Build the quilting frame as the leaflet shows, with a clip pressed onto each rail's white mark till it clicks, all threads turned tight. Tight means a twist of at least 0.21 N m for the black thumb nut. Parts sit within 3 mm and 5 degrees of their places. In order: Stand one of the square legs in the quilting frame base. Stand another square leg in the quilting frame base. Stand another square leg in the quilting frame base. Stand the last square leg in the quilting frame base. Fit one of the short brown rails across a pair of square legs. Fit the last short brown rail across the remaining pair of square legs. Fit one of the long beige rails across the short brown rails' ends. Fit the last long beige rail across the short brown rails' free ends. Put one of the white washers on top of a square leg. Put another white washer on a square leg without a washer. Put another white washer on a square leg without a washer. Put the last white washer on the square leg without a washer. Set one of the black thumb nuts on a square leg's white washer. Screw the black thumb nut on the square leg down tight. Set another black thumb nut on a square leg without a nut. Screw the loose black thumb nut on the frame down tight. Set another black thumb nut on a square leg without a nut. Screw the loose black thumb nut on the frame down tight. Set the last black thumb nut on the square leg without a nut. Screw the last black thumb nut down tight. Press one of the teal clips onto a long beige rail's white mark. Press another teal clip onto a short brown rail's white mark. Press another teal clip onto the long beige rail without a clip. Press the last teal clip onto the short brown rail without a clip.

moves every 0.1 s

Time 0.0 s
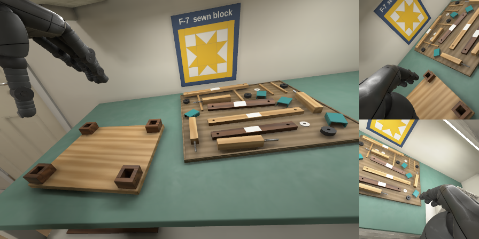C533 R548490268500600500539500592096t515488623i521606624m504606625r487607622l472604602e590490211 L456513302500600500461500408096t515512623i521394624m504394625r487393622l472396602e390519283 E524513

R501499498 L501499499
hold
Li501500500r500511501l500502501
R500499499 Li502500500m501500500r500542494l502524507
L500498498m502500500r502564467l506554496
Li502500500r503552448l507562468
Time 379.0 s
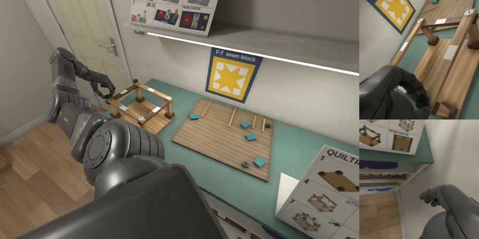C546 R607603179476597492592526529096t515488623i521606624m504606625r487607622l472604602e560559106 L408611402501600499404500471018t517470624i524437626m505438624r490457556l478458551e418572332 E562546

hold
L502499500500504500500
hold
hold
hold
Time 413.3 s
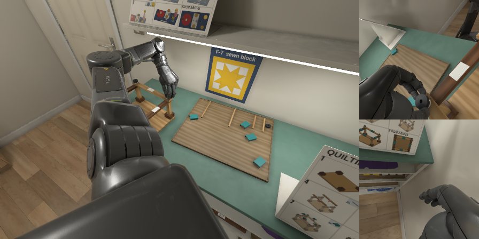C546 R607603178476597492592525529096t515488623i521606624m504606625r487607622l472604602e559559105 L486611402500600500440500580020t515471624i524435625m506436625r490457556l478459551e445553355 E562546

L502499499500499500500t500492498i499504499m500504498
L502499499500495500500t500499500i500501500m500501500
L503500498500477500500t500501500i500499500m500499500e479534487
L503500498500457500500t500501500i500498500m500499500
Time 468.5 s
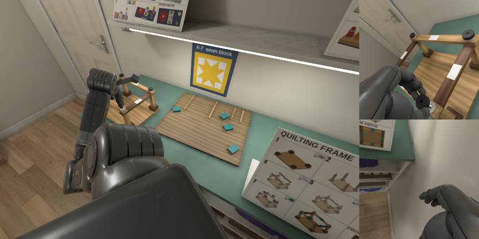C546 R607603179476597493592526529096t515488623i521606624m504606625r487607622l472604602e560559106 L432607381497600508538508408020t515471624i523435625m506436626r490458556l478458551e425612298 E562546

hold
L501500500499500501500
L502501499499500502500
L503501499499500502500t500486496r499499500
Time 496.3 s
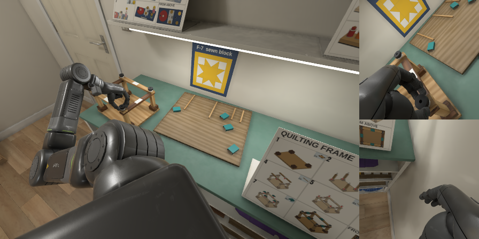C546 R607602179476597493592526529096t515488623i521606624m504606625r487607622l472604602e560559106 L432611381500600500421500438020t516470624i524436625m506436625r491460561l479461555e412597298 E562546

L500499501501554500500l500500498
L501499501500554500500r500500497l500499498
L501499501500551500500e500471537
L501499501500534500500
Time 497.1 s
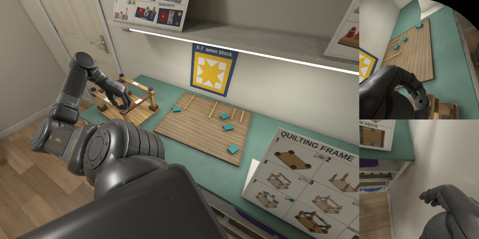C546 R607603179476597492592526529096t515488623i521606624m504606625r487607622l472604602e560559106 L432611381501600500400501510020t516470624i523435625m506436625r490459557l478459552e412585315 E562546

hold
Lt498490497r500499499
L501498500r500498499
hold
hold
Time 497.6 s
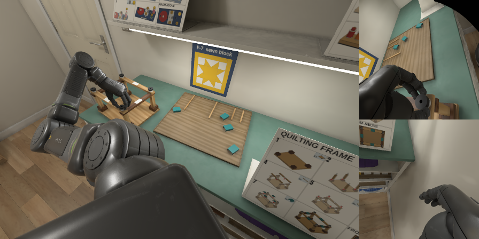C546 R607603179476597492592526529096t515488623i521606624m504606625r487607622l472604602e560559106 L432611381501600500400500510020t516471624i524435625m506435626r490457556l478458551e412585315 E562546

L501499500500499500500t499493498i499504499m500504498
L502499500500495500500t500498500i500501500m500502500
L502499500500478501500t500501500i500499500m500499500r500501500
L502499500500460501500t500501500i500498500m500498500
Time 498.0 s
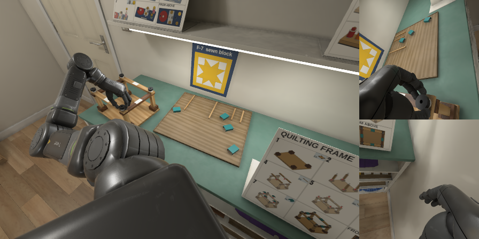C546 R607603179476597492592525529096t515488623i521606624m504606625r487607622l472604602e560559106 L432611381500600500400500498022t516472625i525435626m506435626r490457556l478458551e411586312 E562546

L501499500500449500500t500501500i500498500m500497500
L501499499500446499500t500502500i500498500m500497500
L502499499500447500500t501504500i500496500m500496500r500500501l500501501e507527467
L502499500500446500500t500503500r500501502e513530475
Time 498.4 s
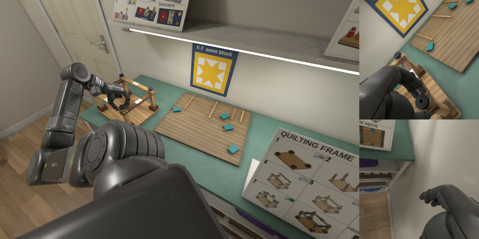C546 R607603179476597493592525529096t515488623i521606624m504606625r487607622l472604602e560559106 L433611381500600500433500426030t515475624i525431626m506430626r490458556l478459551e412596298 E562546

L502499501500446500500t500502500i499498500r500502506l501502505
L502499500500446500500r500501504l501501503e512519487
L502499500500447500500l500501503
L501499501500448500500r500500502l500501504
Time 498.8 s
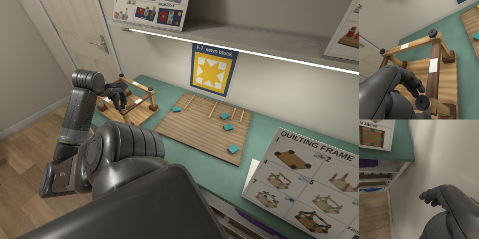C546 R607603179476597493592525529096t515488623i521606624m504606625r487607622l472604602e560559106 L433611381500600500502500400032t515476624i524430626m506429626r490459561l478460555e417604293 E562546

L501500501500448501500e505503513
L501500501500450501500r500500502l501500504
L501500501500465501500r500500502
L501500501499485500500r500500502
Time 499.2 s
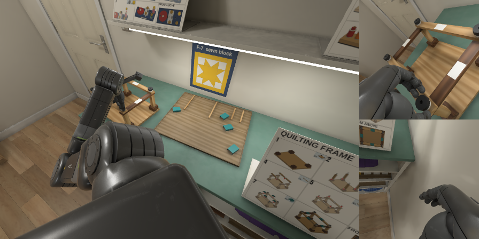C546 R607603179476597492592526529096t515488623i521606624m504606625r487607622l472604602e560559106 L433611381500600501556501417032t515476624i524430626m506429626r490459564l479461560e420606300 E562546

Lr500500502
Lr500500502
hold
Lt500495500i500506500m500506500
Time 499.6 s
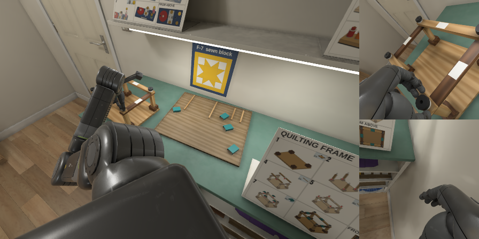C546 R607602179476597493592525529096t515488623i521606624m504606625r487607622l472604602e560559106 L433611381500600500556500417032t515476624i524430626m506429626r490459566l479461560e420606301 E562546

L501499500500501500500
L501499500500502500500t500495500i500506500m500506500
L501500500500504500500t500495500i500506500m500506500
L501500500500515500500t500498499i500503499m500502499
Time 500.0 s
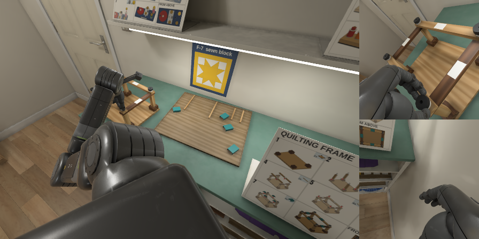C546 R607602179476597493592526529096t515488623i521606624m504606625r487607622l472604602e560559106 L433611381500600500553500415022t516472625i524436626m506436627r490459566l479461560e420606300 E562546

L501500499500535500500t500492498i499505499m500504498r500500499l500500498
L501500499500552500500t501486495i499507497m500506496r500500497
L500500499500559500500t500484495i499508497m500508496l501500497
L500499500500561500500i499509497m500508497r500500497
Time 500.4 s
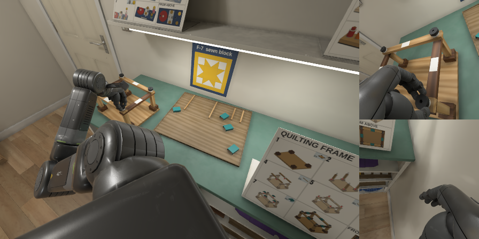C546 R607602179476597493592525529096t515488623i521606624m504606625r487607622l472604602e560559106 L433611380499600499495499400020t516470624i524436625m506436625r490459564l479461558e415603293 E562546

L500499501501560500500t500486496r500500497l501500497
L500499501501560499500
L500499501500561499500r500500497l500500498
L501499501500561500500r499500497l500500498e497478538
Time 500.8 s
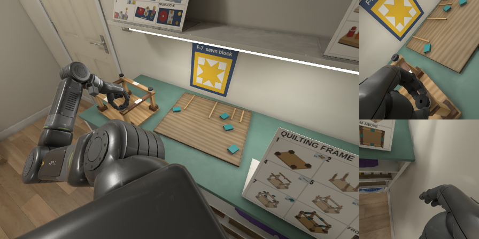C546 R607602179476597493592526529096t515488623i521606624m504606625r487607622l472604602e560559106 L432611381500600500417500445019t516470624i524436625m506436625r491460560l479461555e411594298 E562546

L501499501500560500500
L501498501500550499500r500499497l500499498
L501498501500527499500
L501499500500509500500
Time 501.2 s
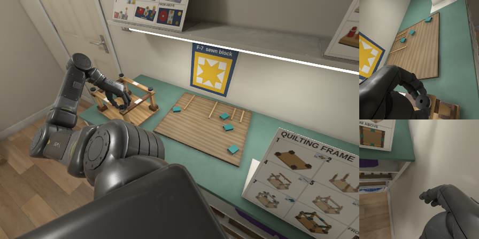C546 R607603178476597492592526529096t515488623i521606624m504606625r487607622l472604602e560559105 L432611381501600500400501497019t517470624i524436625m506436625r490459557l479460552e411586312 E562546

Lt499486496r499499499l500499499
hold
Lt499489497i498507498m500506498
L501499500500499500500t500496499i499503499m500502499r501500500
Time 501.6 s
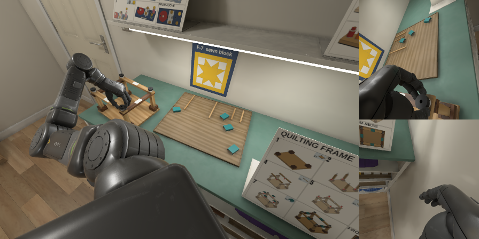C546 R607603178476597492592525529096t515488623i521606624m504606625r487607622l472604602e560559106 L432611381501600500400501498020t516471624i524436625m506436625r490458557l478459552e411586312 E562546

L501499500500496500500t501500500i500499500m500499500l500501501
L502499500500478501500t501501500m500499500
L502499500500457501500t500502500i500498500m500498500
L502499499500443500500t500502500i500498500m500498500
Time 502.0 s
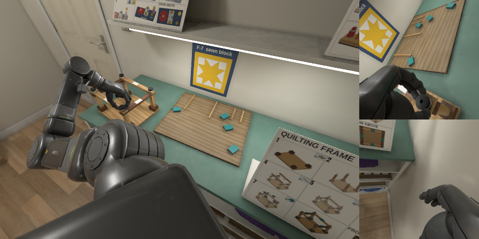C546 R607603178476597492592525529096t515488623i521606624m504606625r487607622l472604602e560559105 L432611381499600500409500460025t516473624i524433626m506434626r491458557l478460552e411590306 E562546

L502499499500440500500t500503500i500496500m500496500e506528462
L502499500500440500500r500501501e514532472
L502499501501441500500r500502503l501501503
L502499501501441500500r499501506l501501504e514521488
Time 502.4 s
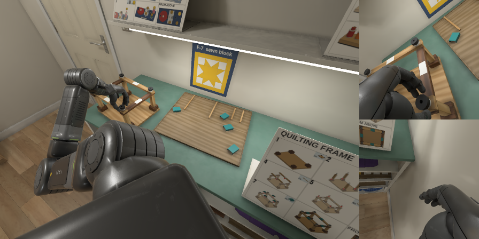C546 R607603179476597493592526529096t515488623i521606624m504606625r487607622l472604602e560559106 L432611381499600500469500405030t516476624i524430626m506430626r491460559l479460554e415601294 E562546

L502499500500441500500t499501500i499500500r499500504l500501503
L501499501500442500500r500501503l500500502e508507509
L501499501500445500500r500500502l500500502
L501499501500461500500r500500502
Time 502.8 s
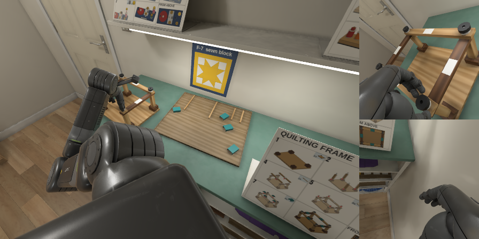C546 R607603179476597493592525529096t515488623i521606624m504606625r487607622l472604602e560559106 L433611381500600501544501410031t515476624i523430626m506430626r490460563l478461557e419606297 E562546

L501500501500481501500r500500502l500500502
L500500501499495501500r500500502
Ll501500502
Lr500499501
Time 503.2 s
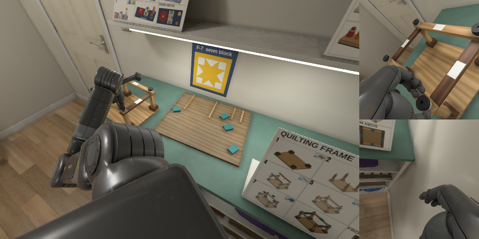C546 R607603179476597493592525529096t515488623i521606624m504606625r487607622l472604602e560559106 L432611381500600501552501415031t515476624i523430626m506430626r490460565l479461559e420606300 E562546

L501500500
Lr500500501
L502501500
hold
hold
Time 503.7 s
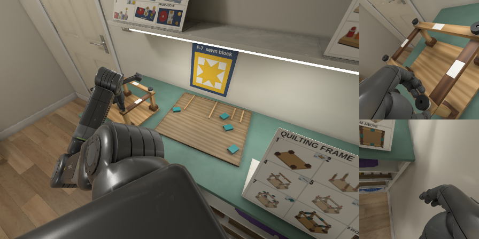C546 R607603179476597493592526529096t515488623i521606624m504606625r487607622l472604602e560559106 L433611381499600500552501415031t515476624i523430626m506430626r490460566l479461560e420606299 E562546

hold
Lt500497500i500504500m500505500
L501499500500501500500t500496500i500506500m500506500
L501499500500503500500t500496500
L501500500500509500500t500496501i500506500m500506500
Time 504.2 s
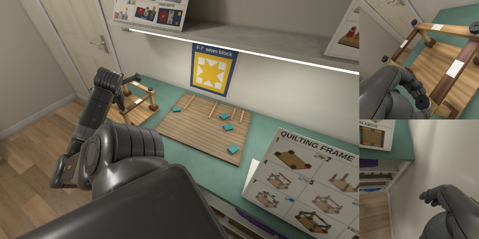C546 R607603179476597493592526529096t515488623i521606624m504606625r487607622l472604602e560559106 L433611381499600500549501413023t515473624i524434626m506434626r490460566l479461560e420606299 E562546

L501500500499527500500t500496500i500501499m500501499e490494483
L501500499499546500500t500497499i500503499m500503498r500500499l500500499
L500500499500557500500t500491497i499505498m500505497r500500498l500500498
L500499500501561499500t501486496i499509498m500509497r500500497l500500497
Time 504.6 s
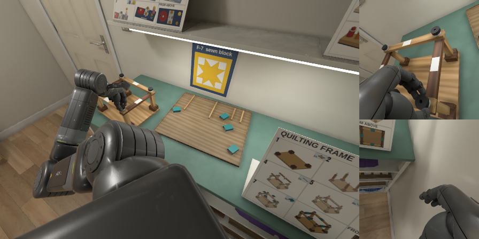C546 R607603179476597493592526529096t515488623i521606624m504606625r487607622l472604602e560559106 L433611380499600499499499400022t516472624i524435625m506435625r490460565l479461559e415602292 E562546

L500499500500560499500r500500497e489484504
L500499501500561499500r500500497l501500497
L500499501500561499500t500487496r500500497
L500499501501560499500r500500497l501499498
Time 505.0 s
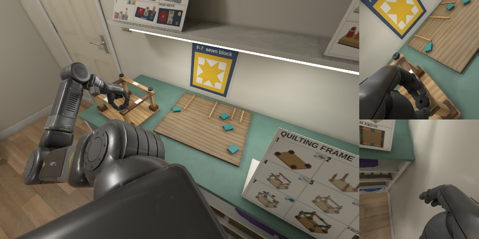C546 R607603179476597493592526529096t515488623i521606624m504606625r487607622l472604602e560559106 L432611381500600500425500434020t516471624i524436626m506436625r491460562l479461556e411595298 E562546

L500499501501560500500r500500497l500500498
L501499501500556500500
L501498501500537500500r499499497l500500498
L501499500500515500500
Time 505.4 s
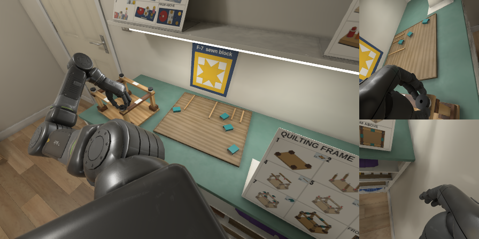C546 R607603178476597492592526529096t515488623i521606624m504606625r487607622l472604602e560559105 L432611381501600500400501500020t516471624i524436626m506436625r491460559l479461554e411585312 E562546

hold
Lr500499499l500499499
Lt499492498i499506498m500505498l500499499
Lt500496499i499503499m500503499
L501499500500499501500t501500500i500500501m500501500r500501500l500501501
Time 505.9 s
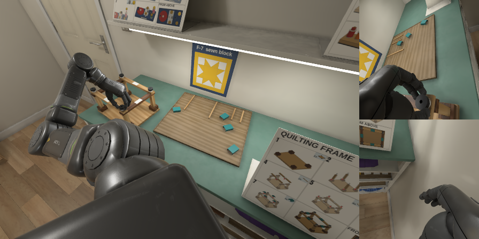C546 R607603178476597493592525529096t515488623i521606624m504606625r487607622l472604602e560559106 L432611381501600501400501503021t516472624i524436626m506436626r490459557l478459552e411585313 E562546

L502499500499487502500t500501500i500499500m500499500l500501501
L502499500499468505500t500501500i500498500m500498500
L502499500499453506500t500501500m500498500
L502499500499448504500t500502500i500497500m500497500e502522470
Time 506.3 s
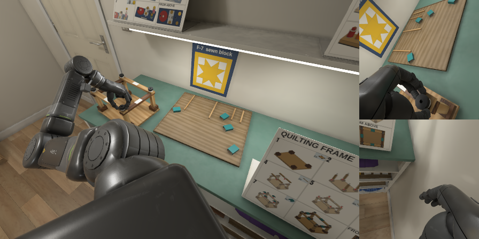C546 R607603178476597492592525529096t515488623i521606624m504606625r487607622l472604602e560559106 L432611381495600498406495465025t516473624i524433626m506433626r490460557l478460553e410589306 E562546

L502499501499447502500t500504500i500496500m500497500e509529476
L502499501500446500500t500502500i500497500
L502499501500446500500i500498500m500498500r500500502l501501502
L501499500500446500500r500499505l501502503e508515487
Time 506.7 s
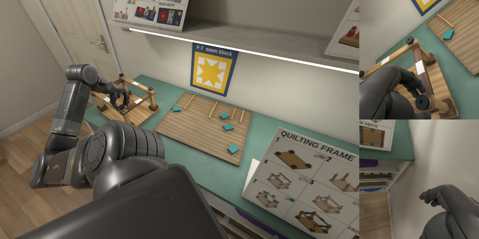C546 R607602179476597492592525529096t515488623i521606624m504606625r487607622l472604602e560559106 L433611381497600494463493407031t515476624i524430626m506430626r490460558l479461554e413598297 E562546

L501499500500446500500t500501500r500500505l501501505
L501499501500446500500r500501504
L501499501500447500500r500500502l500499503e504502511
L501500501500446500500r500500502l500500501
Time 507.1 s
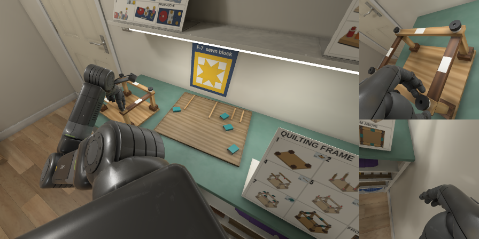C546 R607603179476597493592526529096t515488623i521606624m504606625r487607622l472604602e560559106 L433611381503600494536493407032t515477624i524430626m506430626r490460563l479461558e416602298 E562546

L500500501500458500500r500500502l500500501
L501499501500477500500l500500501
Lr500500502
hold
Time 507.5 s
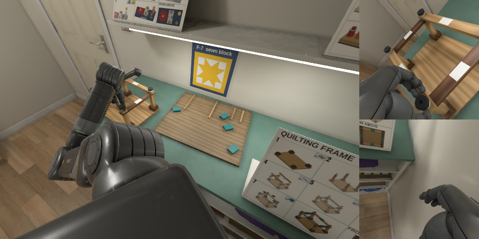C546 R607602178476597492592526529096t515488623i521606624m504606625r487607622l472604602e560559106 L432611381504600495562494422032t515477624i524430626m506430626r490460565l479461559e418603303 E562546

hold
hold
Lt500498500i499505499m500504499
L501500500499502501500t500496500i499507499m500506499
L501500500499504501500
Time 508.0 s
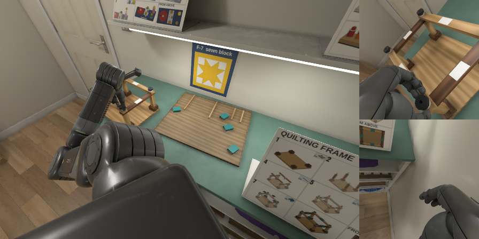C546 R607602179476597493592525529096t515488623i521606624m504606625r487607622l472604602e560559106 L433611381504600495562493422029t515476624i524432625m506432625r490460566l479461559e418602303 E562546

L501499500500508500500t500496500i500504500m500505500
L501499500500524499500t499496500i500499500m500499500
L502500500500542500500t500499500i500501500m500501500
L501500499500552500500t500493498i499504499m500503498r500499498l500500499
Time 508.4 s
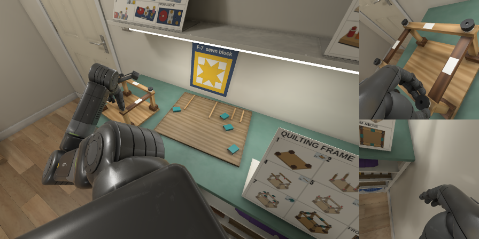C546 R607602179476597492592526529096t515488623i521606624m504606625r487607622l472604602e560559106 L433611381502600493533493406023t516473625i524434625m506434625r490460566l479461559e416602299 E562546

L501499500500554500500t500488496i499507498m500507497r500500497l501500497
L501499500500553500500t500487496i499509498m500508497
L501499500501553499500t500487496i499510497m500509497r500500497l501499497
L501499500501554499500i499509498r500500497l501499497
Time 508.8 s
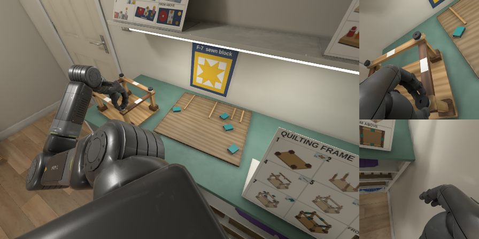C546 R607602179476597493592526529096t515488623i521606624m504606625r487607622l472604602e560559106 L432611380497600493469492405020t516471624i524435625m506435625r491460563l479461557e412597296 E562546

L501499500500554499500
L501499500500554500500m500507498r500500497l500500498
L501499500500554500500
L501499500500554500500r499500497l500500498
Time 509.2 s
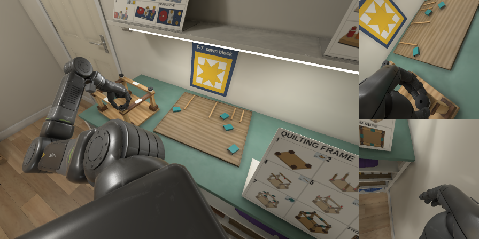C546 R607602179476597493592526529096t515488623i521606624m504606625r487607622l472604602e560559106 L432611381494600497412493452020t516471624i524436625m506436625r491460560l479460554e410589305 E562546

L500499500500550500500
L500498501500534500500
Lr500499499l500499499
L501499500
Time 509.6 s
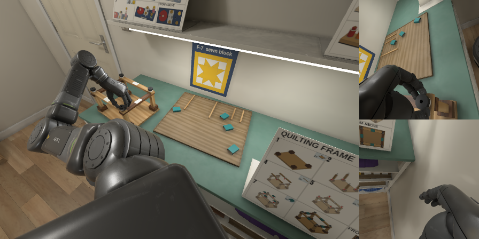C546 R607602178476597492592526529096t515488623i521606624m504606625r487607622l472604602e560559105 L432611381494600501401494508020t516471624i524435626m506436625r490460558l479460552e411583314 E562546

L501499500500500501500
Lr500498499l500499499
L501499500500499501500t500494499i499504499m500504499r500499500
L501499500500498500500t501500500i500501500m500501500r500501500l500501500
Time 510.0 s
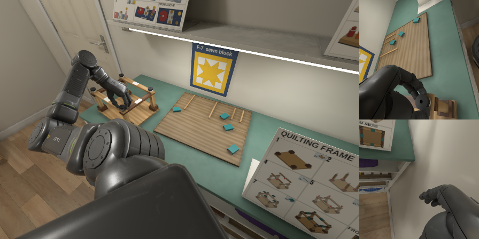C546 R607602178476597493592525529096t515488623i521606624m504606625r487607622l472604602e560559106 L432611381494600501401494508021t516471624i524435626m506436625r490458557l478459551e411584314 E562546

L501499500500487499500t500501500i500499500m500499500l500501501
L501499500501468496500t500501500i500498500m500498500r500501500
L500499500501453495500t500502500i500497500m500498500
L500499499502447496500t500502500i500497500m500497500
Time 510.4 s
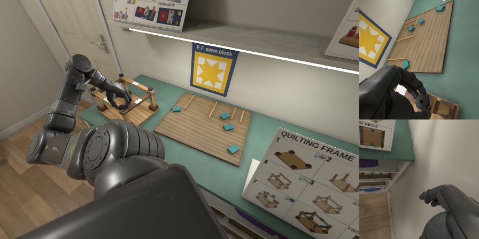C546 R607602178476597492592525529096t515488623i521606624m504606625r487607622l472604602e560559105 L432611381498600500404498471025t516473624i524433626m506433626r490460557l478460552e411589306 E562546

L502499500501446498500t500503500i500497500m500497500
L502499500501447499500t500501500i500497500m500497500r500500502l501500501
L502499500501447500500t500501500r500500504l500500503
L502499500500446500500t499501500r500501504l500501503
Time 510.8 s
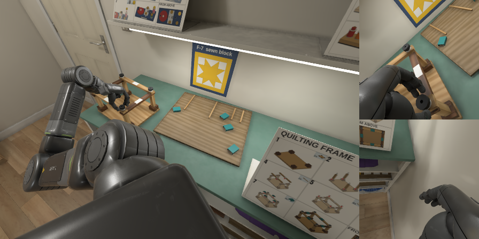C546 R607602179476597493592525529096t515488623i521606624m504606625r487607622l472604602e560559106 L432611381499600500451500413031t516475624i524429626m506430626r490460559l478460553e412597293 E562546

L502499500500447500500r500499505e509515492
L502500501500446500500r500500504l501501504
L501500501500446500500
L501499501500446500500r500500502l501500504
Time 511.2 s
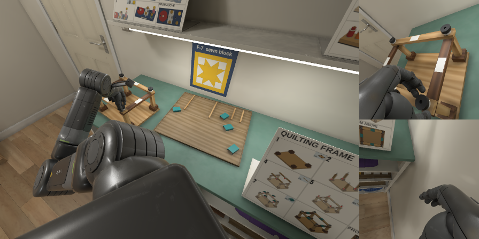C546 R607602179476597493592526529096t515488623i521606624m504606625r487607622l472604602e560559106 L433611381500600500523500403032t515476624i524429626m506430626r490460564l479461557e416602294 E562546

L501499501500458500500r500500502
L501499501500477501500
hold
hold
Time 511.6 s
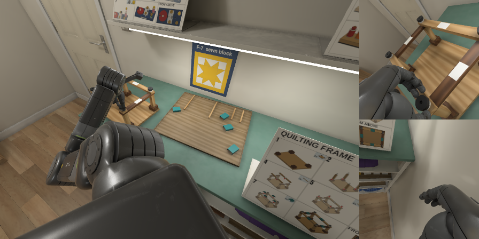C546 R607602178476597492592526529096t515488623i521606624m504606625r487607622l472604602e560559106 L432611381500600501558501419032t515476624i524429626m506430626r490460566l479461559e418604300 E562546

hold
L501500500499501500500t500498501i499505500m500504500
Lt500496501i499507500m500506500
L502500500500503500500t500496500i500507499
